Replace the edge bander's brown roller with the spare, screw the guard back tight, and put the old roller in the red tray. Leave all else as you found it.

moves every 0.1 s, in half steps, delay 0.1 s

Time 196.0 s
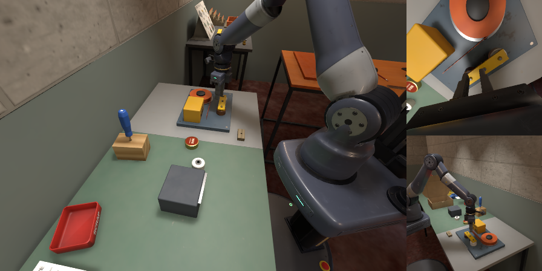C543 R521612438500600500555500583026e555495388

R522508516500526500500
R512504508500514500500
R505502503
hold
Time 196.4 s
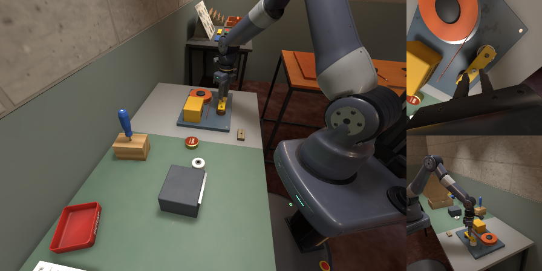C543 R525614442500600500569500572026e557496391

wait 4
R500498497
hold
R499500498
R499500498
hold
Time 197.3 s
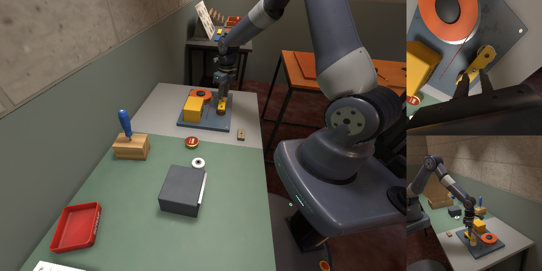C543 R525614442500600500569500572026e556496391

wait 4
R502510499
R502520499501502502496
R502518499
R502510499500500500497
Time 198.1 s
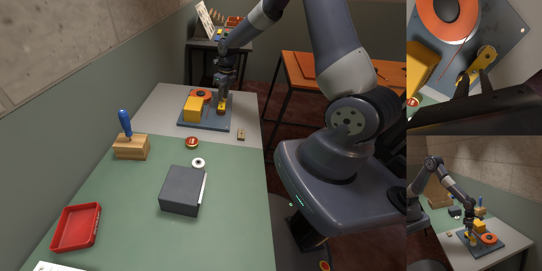C543 R525616442500600500570500572022e556497392

R502508499
R500508500
hold
hold
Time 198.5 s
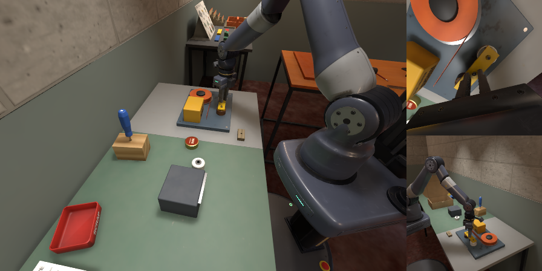C543 R525619442500600500570500572019e555499393

R502498499500500500489
hold
hold
hold
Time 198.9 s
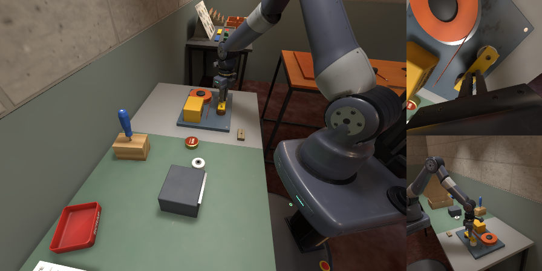C543 R525619442500600500570500572010e555499394

R500498497502500499497
hold
hold
R502498499498458501500
R502498499500414503500
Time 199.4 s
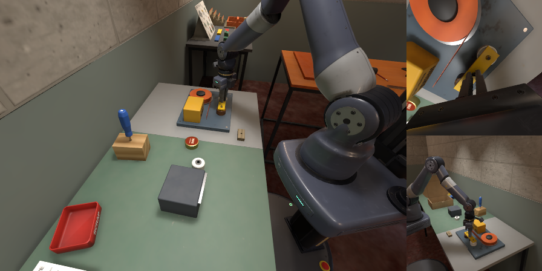C543 R525619442501600500570499572010e555499393

R500498497500398503500
R500498497500400500500
R500498497500398500500
R500498497498396501500
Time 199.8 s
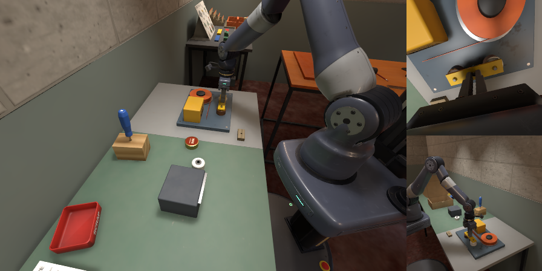C543 R525619442500600500507500600010e555498393

R500498497498396501500
R500498497500400500500
R499498496500400500500
R500498494498398501500
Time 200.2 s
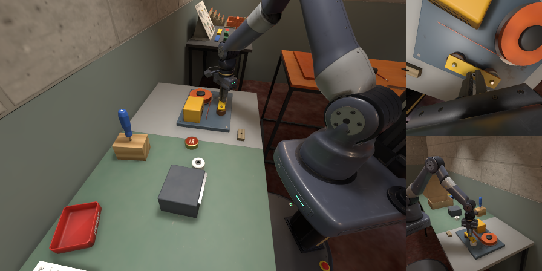C543 R525619442500600500435500576009e555498393

R500498494498398501500
R500498494498398501500
R500498494498398501500
R502498496498398501500
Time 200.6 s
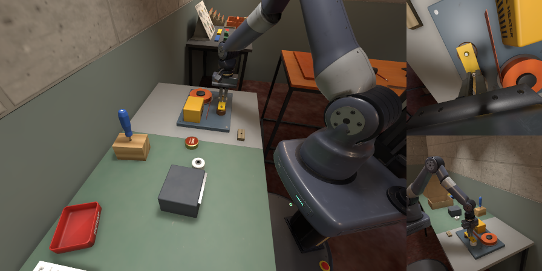C543 R525619442500600500400499509009e555498393

R502498496499398498500
R503498495499396498500
R503498495498396501500
R503498495498398501500
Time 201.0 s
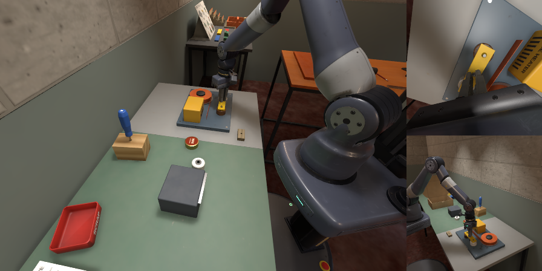C543 R525619442500600500423500436009e555499393

R503498495500398500500
R503498495500398500500
R505498496499398498500
R503498497499398498500
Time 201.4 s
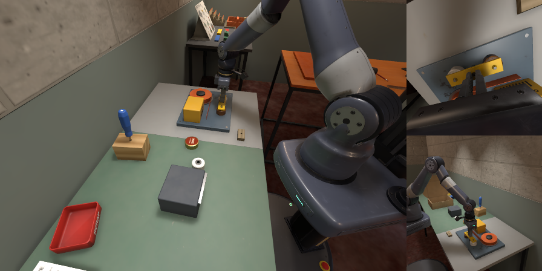C543 R525619442499600500489500401009e555498393

R503498497500396500500
R503498497500398500500
R503498497500400500500
R503498497500398500500
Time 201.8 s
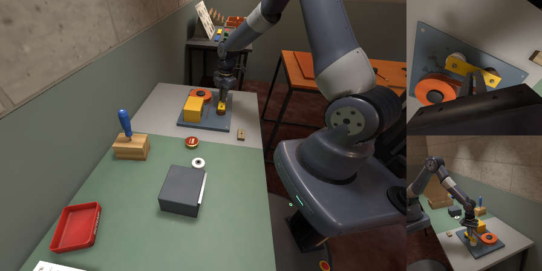C543 R525619442500600500562500422009e555498393

R503498497500398500500
R503498497500398500500
R502498499500398500500
R502498499500404500500
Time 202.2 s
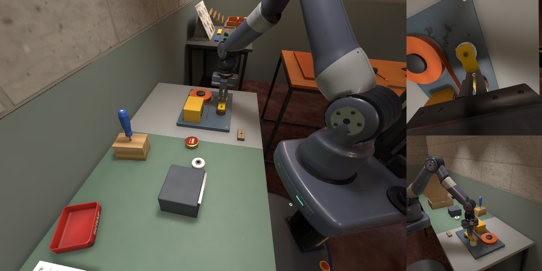C543 R525619442500600500599500487009e555498393

R502498499500442500500
hold
R502500499500496500500
hold
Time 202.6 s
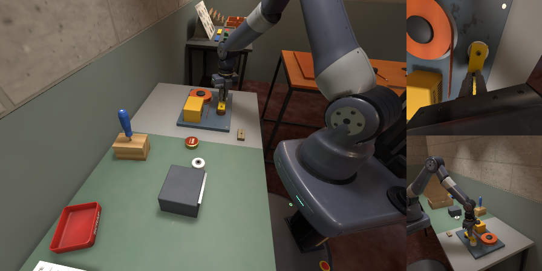C543 R525619442500600501595500532009e555498393

hold
R502500499500548500509
R502500499500594500500
R502498499500606500500
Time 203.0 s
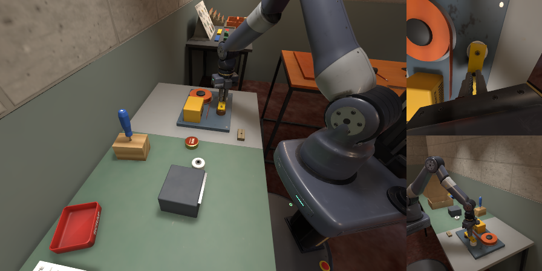C543 R525619442500600500598500519014e555498393

R502498499499610498500
R499498498499610498500
R499500498502608499500
R502500499502608499500
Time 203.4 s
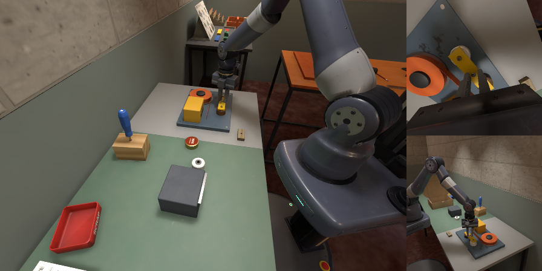C543 R525619442500600499581500441018e555499393

R502498499500610500500
R500498500500610500500
R500498500500608497500
R500500497500608497500
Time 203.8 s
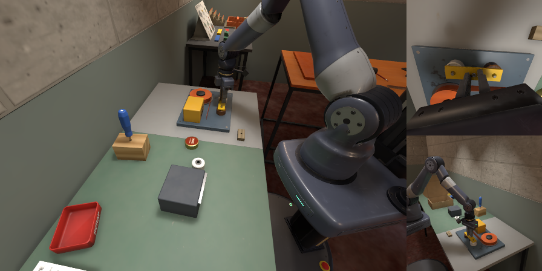C543 R525619442500600500510500401018e555498393

R500500497500610500500
R502498499500608500500
R502498499500610500500
R500500500502608499500
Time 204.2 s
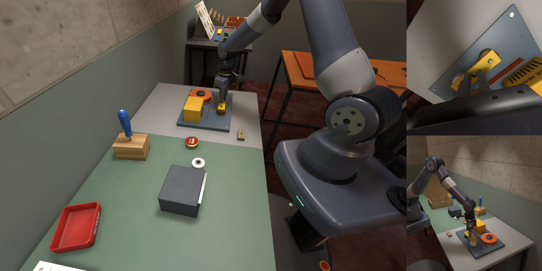C543 R525619442500600499434500425018e555499393

R500500500502610499500
R499498498500608500500
R500498497500610500500
R502498499500610500500
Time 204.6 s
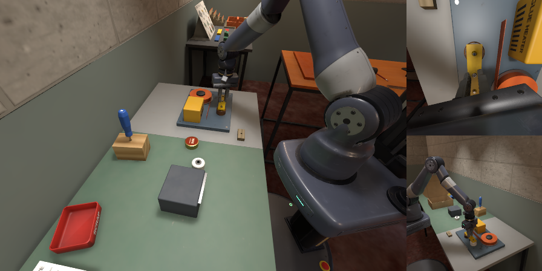C543 R525619442500600500400500497018e555499393

R502500499502608499500
R502500499502610499500
R500500500500608500500
R500498500500608500500
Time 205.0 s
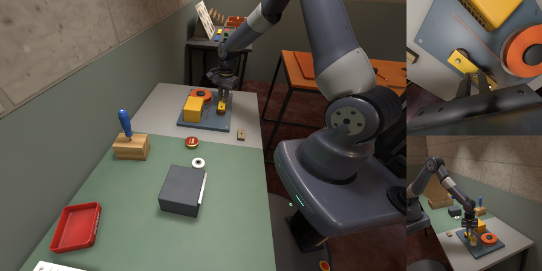C543 R525619442500600500431500572018e555498393

R502498499500610500500
R500498497500610500500
R502500499500610500500
R500500500500608497500
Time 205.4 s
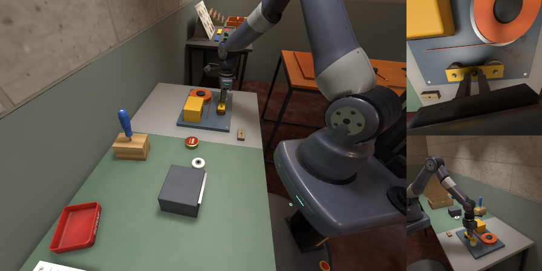C543 R525619442499600500506500600018e555498393

R502500499500594497489
R500498497500518500500
R500498497501436502500
R499498498501398502500
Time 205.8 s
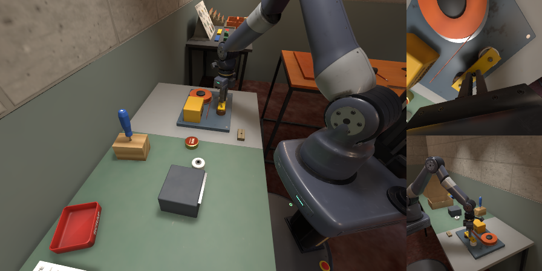C543 R525619442500600500556500583010e555499393

R499498498498390501500
R499498498498388501500
R500498497498390501500
R499498496498390501500
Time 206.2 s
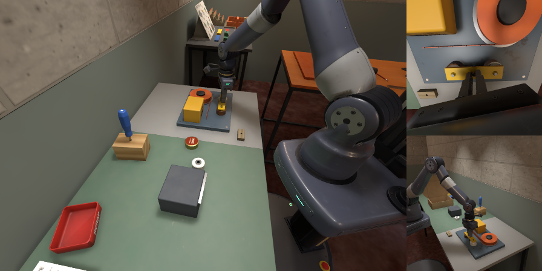C543 R525619442500600500480500598010e555499394

R499498496498390501500
R499498496498390501500
R500498494498390501500
R500498494498390501500
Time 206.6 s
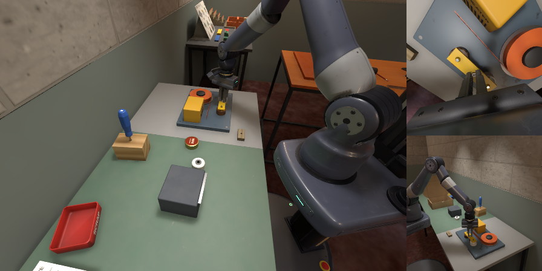C543 R525619442500600500415500552010e555499394

R500498494498390501500
R502498493498390501500
R502498493498388501500
R503498495498390501500
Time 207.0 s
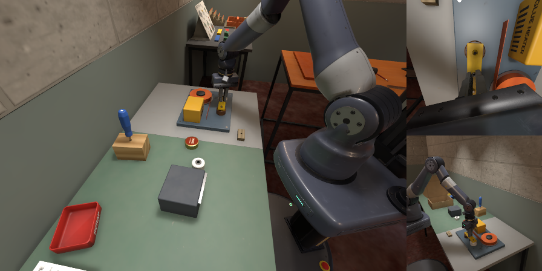C543 R525619442500600500404500472010e555499394

R503498495499390498500
R503498495499390498500
R503498495498390501500
R505498496498390501500
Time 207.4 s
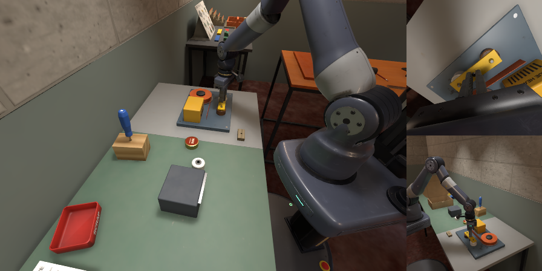C543 R524619442500600500456500410010e555499393

R505498496500392500500
R505498496500388500500
R505498496499388498500
R503498497499388498500
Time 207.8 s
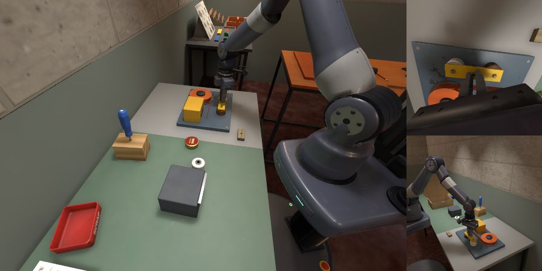C543 R524619442499600500536500407010e555499393

R504498499500390500500
R504498499500390500500
R504498499500390500500
R503498500500392500500
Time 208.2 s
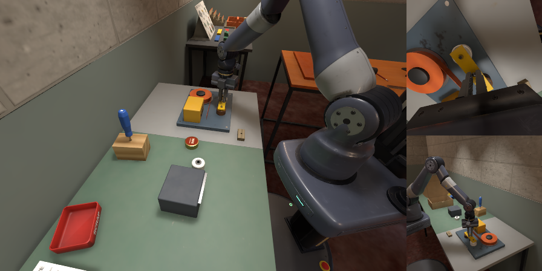C543 R525619442500600500594500465010e555499393

R502498499501398502500
R502498499501436502500
hold
hold
